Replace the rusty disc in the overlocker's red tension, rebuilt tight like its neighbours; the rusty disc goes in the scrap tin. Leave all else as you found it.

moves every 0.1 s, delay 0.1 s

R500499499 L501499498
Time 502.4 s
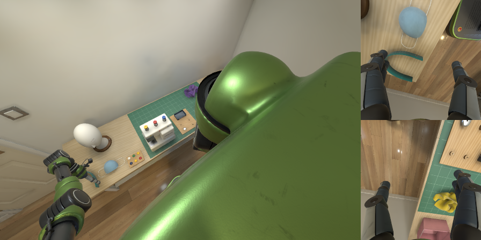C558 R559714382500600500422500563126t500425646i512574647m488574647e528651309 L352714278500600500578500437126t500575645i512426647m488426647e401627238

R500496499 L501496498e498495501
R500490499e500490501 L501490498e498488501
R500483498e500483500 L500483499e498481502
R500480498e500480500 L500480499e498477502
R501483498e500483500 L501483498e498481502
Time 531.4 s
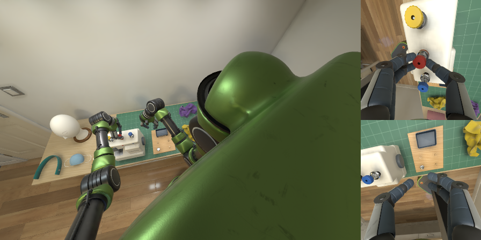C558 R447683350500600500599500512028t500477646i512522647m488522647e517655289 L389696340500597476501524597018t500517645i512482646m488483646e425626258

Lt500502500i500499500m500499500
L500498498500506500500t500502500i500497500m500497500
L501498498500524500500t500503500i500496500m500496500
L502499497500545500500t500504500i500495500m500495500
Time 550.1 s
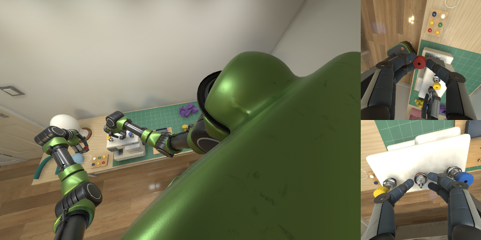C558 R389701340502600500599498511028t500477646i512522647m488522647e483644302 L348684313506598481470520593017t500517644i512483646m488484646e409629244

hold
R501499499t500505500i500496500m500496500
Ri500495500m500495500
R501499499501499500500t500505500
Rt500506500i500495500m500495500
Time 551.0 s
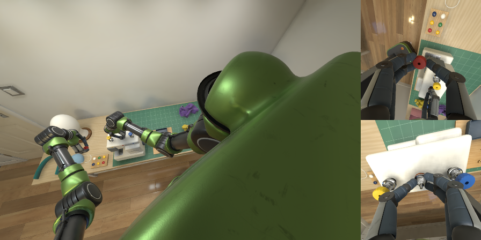C558 R389701340502600500599498513012t500485646i512513647m488515647e483644303 L348685313506598481470520593017t500517644i512483646m488484646e410629244

R501489499t500506497i500498498m500496498
R501479499t500510496i500496498m500494497
R501470500
R504466500
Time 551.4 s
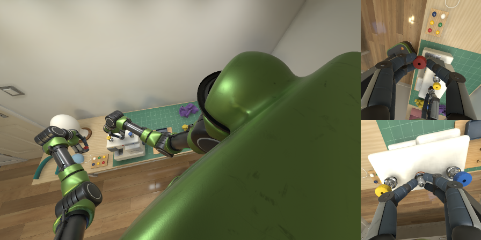C558 R389696340502600500599498513009t500486645i512512646m488513646e483644302 L348685313506598481470520593017t500517644i512483645m488484646e410629244

R517464503
R534465505t500505499i500495498
R554475510500500499500
R569488512
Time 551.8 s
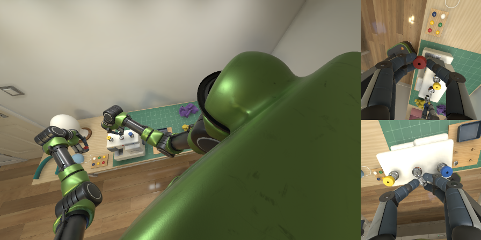C558 R398684341501600500599499513007t500488644i512512646m488512646e489646302 L348685313506598481470520593017t500517644i512483645m488484646e410629244

R577499514t500506498i500494498m500495498
R578508514500500499500
R574521514500500498500
R568536512
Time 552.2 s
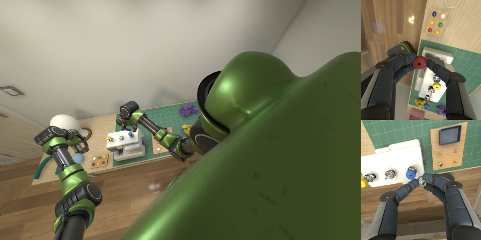C558 R420685346502600501599498513007t500488645i512512646m488512646e506652296 L348684313506598481470520593017t500517644i512483645m488484646e409629244

R555552510
R543563508501500498500
R531571505
R523575504
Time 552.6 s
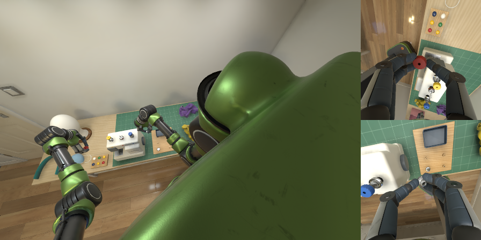C558 R440706350504600500599496513007t500488645i512512646m488512646e516655290 L347684313506598481470520593017t500517644i512483645m488484646e409629244

R519577503
R517578502
R515578502501501499500
R512574501
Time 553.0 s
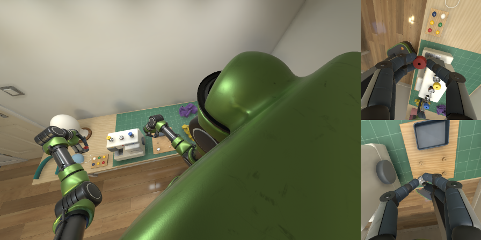C558 R446733351505600501599495512007t500488645i512512646m488512646e516655290 L347684313506598481470520593017t500517644i512483645m488484646e409629244

R509562500
R506546500
R503527500
hold
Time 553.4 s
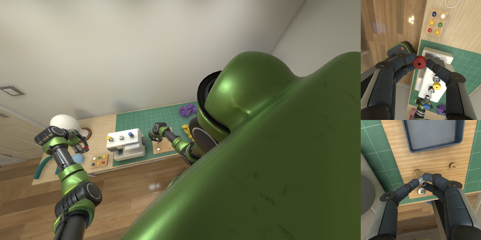C558 R448751351506600501599494512007t500488645i512512646m488512646e512654295 L347684313506598481470520593017t500517644i512483645m488484646e409629244

R501503499
R500500499
hold
hold
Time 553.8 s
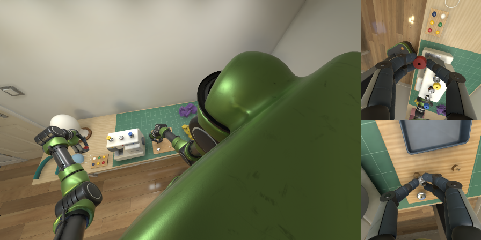C558 R448753352505600501599494512007t500488645i512512646m488512646e512654295 L347684313506598481470520593017t500517644i512483645m488484646e409629244

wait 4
R500499499
hold
hold
R500492499
R500485499
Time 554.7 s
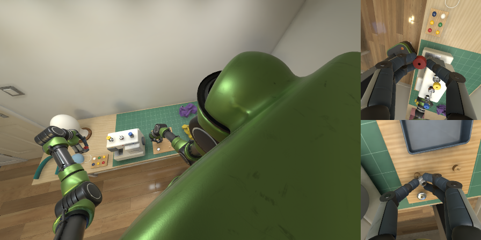C558 R448752352505600501599494512007t500488645i512512646m488512646e512654295 L347684313506598481470520593017t500517644i512483645m488484646e409629244

R497486500
R494494500 Li500516494m500515494
R494505499
R496512499
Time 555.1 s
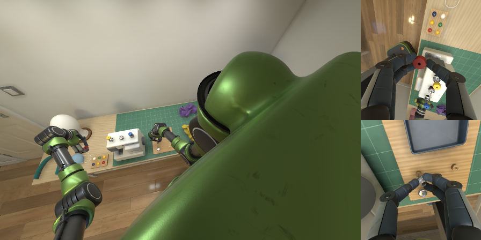C558 R446749352505600501599494512007t500488645i512512646m488512646e512654295 L347684313506598481470520593017t500517644i512483645m488484645e409629244

R498512500
hold
R501503499
hold
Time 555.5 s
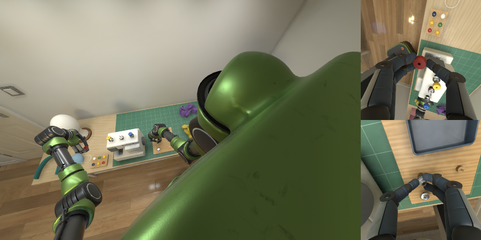C558 R446753352506600501599494512007t500488645i512512646m488512646e510653297 L348684313506598481470520593017t500517644i512483645m488484645e409629244

hold
hold
hold
R500500499
R501502500
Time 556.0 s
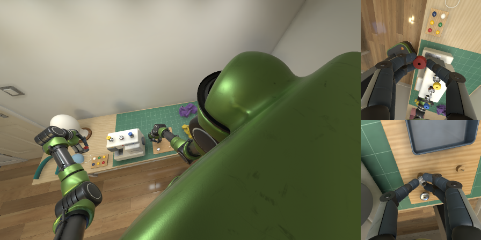C558 R446753352505600501599494512007t500488645i512512646m488512646e510653297 L347684313506598481470520593017t500517644i512483645m488484645e409629244

R501504500
R501505500
R500505499
R500506499
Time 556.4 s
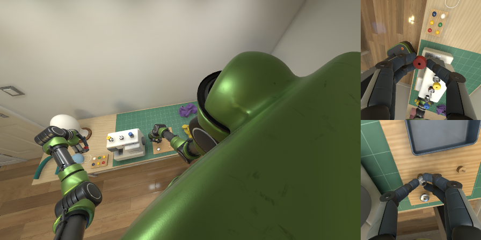C558 R446755352505600501599494512007t500488645i512512646m488512646e509653298 L347684313506598481470520593017t500517644i512483645m488484645e409629244

R501506499
R501506499t500505498i500493497
R501505499
R501499499
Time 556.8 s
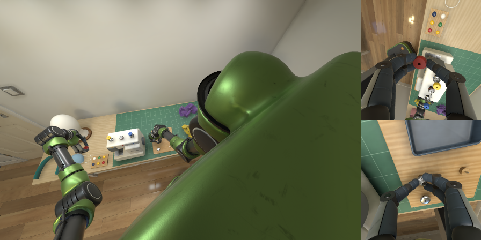C558 R446757352505600501599494512007t500488645i512511645m488512645e508652299 L348684313506598481470520593017t500517644i512483645m488484645e409629244

Ri500496498m500496499
hold
R501499500
hold
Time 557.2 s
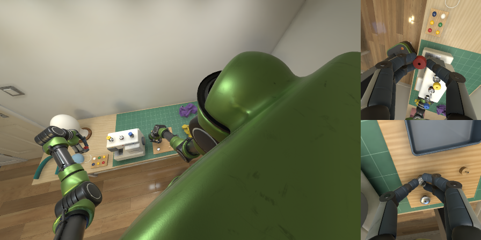C558 R446756352505600501599494512007t500487645i512510645m488511645e509653299 L347684313506598481470520593017t500517644i512483645m488484645e409629244

hold
R501494500
R501489500
R501487500
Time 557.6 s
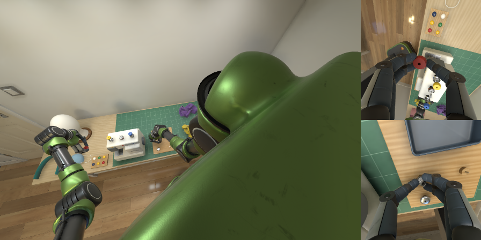C558 R446756352505600501599494512007t500487645i512510645m488511645e509653298 L348684313506598481470520593017t500517644i512483645m488484645e409629244

R501489499
hold
hold
R500500499
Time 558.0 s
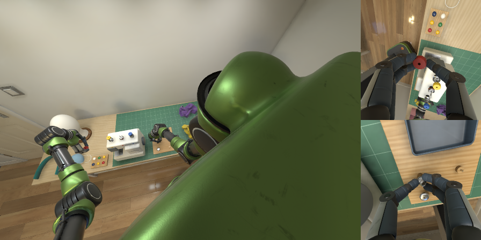C558 R446752352505600501599494512007t500487645i512510645m488511645e510653297 L347684313506598481470520593017t500517644i512483645m488484645e409629244

hold
hold
Lm500516493
hold
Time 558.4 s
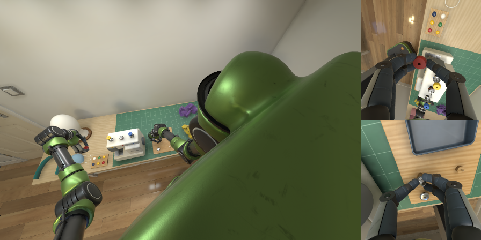C558 R446753352505600501599494512007t500487645i512510645m488511645e510653297 L347684313506598481470520593017t500517644i512483645m488484645e409629244

R501499499
hold
Lt500483494i500514495m500514495
R501500499 Lt500487496i500511496m500510496
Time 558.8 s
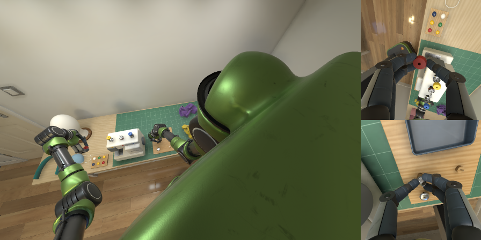C558 R446753352505600501599494512007t500487645i512510645m488511645e510653297 L347684313506598481470520593017t500518645i512483645m488484645e409629244

R501501499
R501503499
R500504500 Lt500486495
R500505499
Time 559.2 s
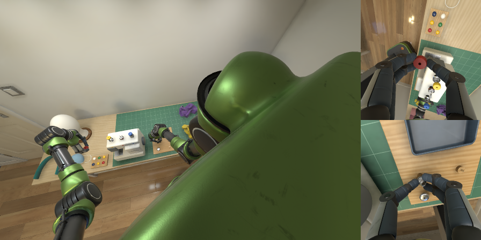C558 R446754352505600501599494512007t500487645i512510645m488511645e510653297 L347684313506598481470520593018t500519645i512483645m488484645e409629244

R500505500
R501505499
hold
hold
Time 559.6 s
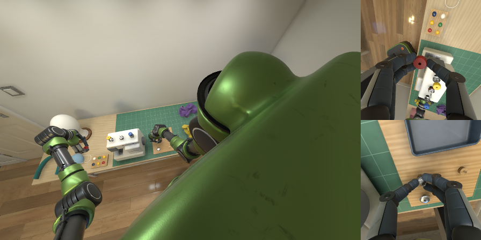C558 R446756352505600501599494512007t500487645i512510645m488511645e509653298 L348684313506598481470520593018t500519645i512483645m488484645e409629244

hold
Rt500506498i500497500
hold
Rt500505498i500497499m500497499
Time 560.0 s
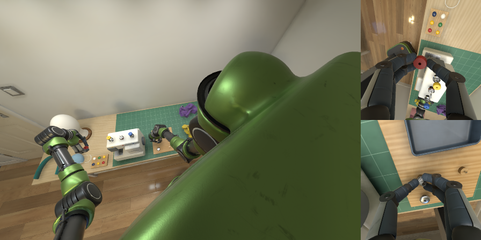C558 R446756352505600501599495512007t500488645i512511646m488512645e509653298 L348684313506598481470520593018t500519645i512483645m488484645e409629244

Rt500501500i500499499m500499500
R501499499500499500500t500499500i500500499m500501500
Rt500498500i500502499m500502500
R500498499t500497500i500503500m500504500
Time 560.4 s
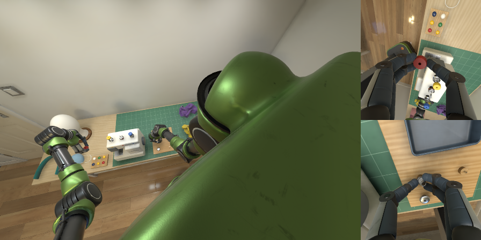C558 R446756352505600501599494513010t500485645i512512645m488513646e509653298 L348684313506598481470520593018t500519645i512483645m488484645e409629244

R500489500t500496500i500505500m500505500
R500477499t500488500i500512501m500511500
R500460499i500511501m500510501
R500446499t500492500
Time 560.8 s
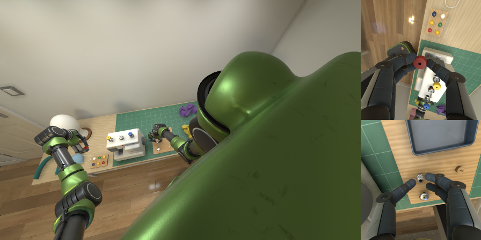C558 R446747352505600501599495513030t500475645i512522646m488523646e512654295 L348684313506598481470520593018t500519645i512483645m488484645e409629244

R500435498i500504501
R499429498500500500500
R498426498m500501500
R497425499500500501500i500501500
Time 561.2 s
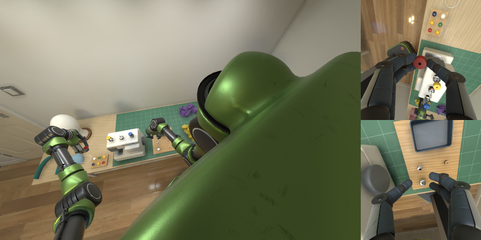C558 R445723352505600502599495513034t500474645i512525647m488525646e517655289 L347684313506598481470520593018t500519645i512483645m488484645e409629244

R496425498
R493426497
R485428495499501500500 Lt500485494i500510497m500509497
R474433493
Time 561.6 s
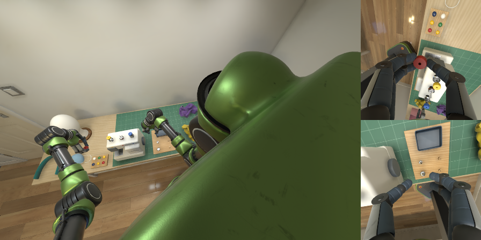C558 R443701351504600502599496512035t500474645i512525646m488525646e517655289 L347684313506598481470520593018t500518645i512483645m488484645e409629244

R459444491499501501500
R447457488
R437473485
R432485484
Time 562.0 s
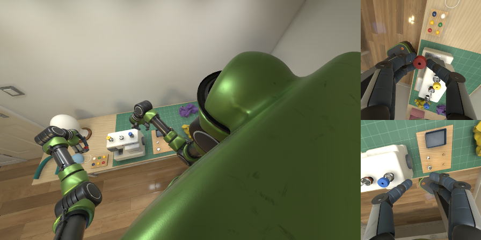C558 R426685348503600501599497512035t500474645i512525646m488525646e506653296 L347684313506598481470520593018t500518645i512483646m488484645e409629244

R429493483500501501500
R429497482
R431501483500501502500
R436506484
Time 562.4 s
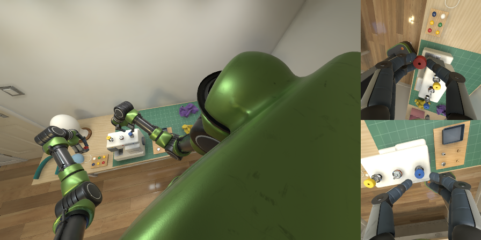C558 R399684342503600501599497511035t500474645i512525646m488525646e491647301 L348684313506598481470520593018t500518645i512483646m488484645e409629244

R454515489
R474521493
R491518497
R498510499
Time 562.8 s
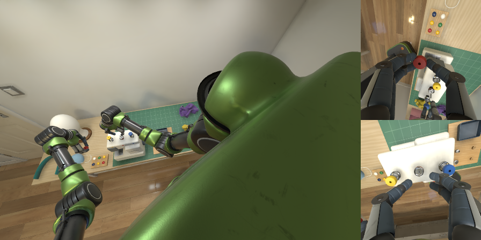C558 R389690339502600501599498510035t500474645i512525646m488525646e483644302 L348685313506598481470520593018t500518645i512483646m488484645e410629244

hold
hold
hold
hold
R501507500
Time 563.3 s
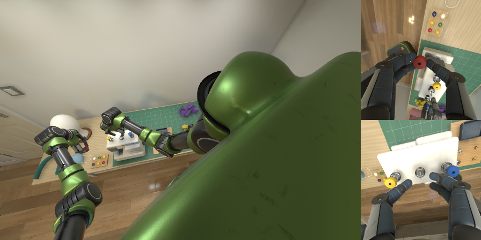C558 R389690340502600501599498510035t500474645i512525646m488525646e483644302 L348684313506598481470520593018t500518645i512483646m488484645e409629244

R501515500
R501523499
R501526499
R501526499
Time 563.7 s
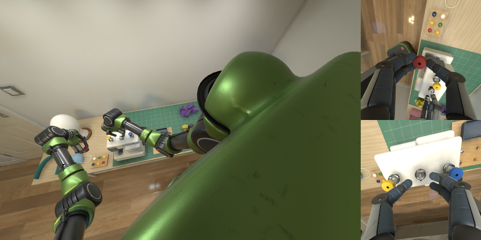C558 R389696340502600501599498510035t500474645i512525646m488525646e483644302 L348684313506598481470520593018t500518645i512483646m488484645e409629244

R501523499
R501515499
hold
hold
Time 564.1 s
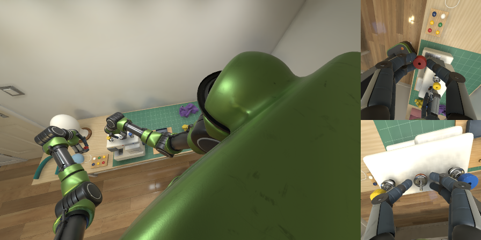C558 R389703340502600501599498510035t500474645i512525646m488525646e484644302 L348684313506598481470520593018t500518645i512483646m488484645e409629244

hold
hold
R501499500500499500500t500508500i500495500m500495500
Rt500509500
Rt500504500
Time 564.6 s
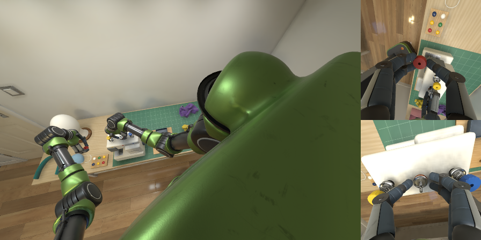C558 R389704340502600501599498511027t500478645i512523646m488522646e483644302 L348684313506598481470520593018t500518645i512483646m488484645e409629244

R501499499500499500500t500499500i500495500m500495500
Ri500495500m500495500
R501497499500499500500t500501500i500501500m500499500
R501489499t500511497i500495498m500496498
